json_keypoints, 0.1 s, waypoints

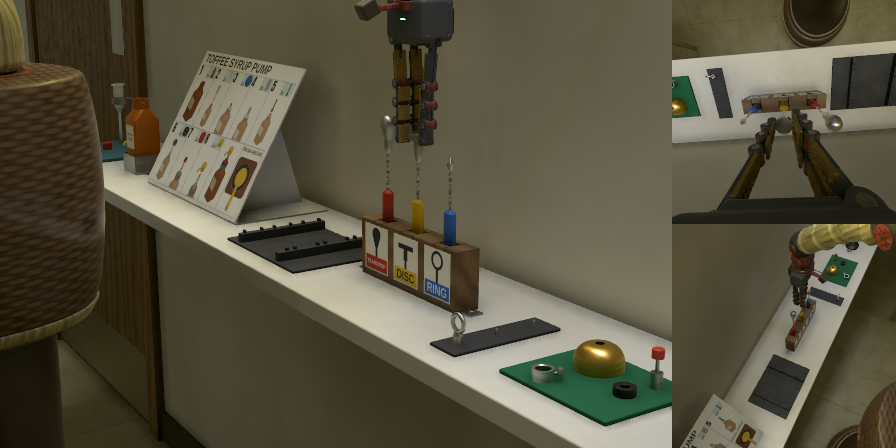R 468 -437 232, 0 0 -100, 29 96 0, 25. Camera -668 -1382 482, 69 67 -25, 70 -72 -1
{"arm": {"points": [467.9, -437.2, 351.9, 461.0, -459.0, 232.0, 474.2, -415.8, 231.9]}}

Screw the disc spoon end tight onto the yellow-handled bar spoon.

{"arm": {"points": [467.8, -436.9, 351.3, 458.9, -440.8, 231.3, 477.9, -433.8, 231.4]}}
